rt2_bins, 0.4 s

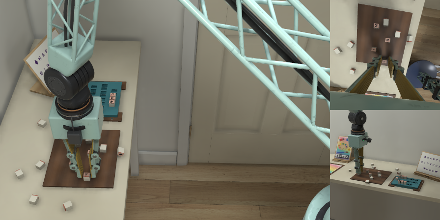R 630 -345 48, 0 0 -100, -100 -1 0, 26. Base. Camera 406 424 1035, 1 -71 -70, -100 -2 1

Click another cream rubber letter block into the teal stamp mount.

0 128 128 122 128 128 127 217 128 128 128
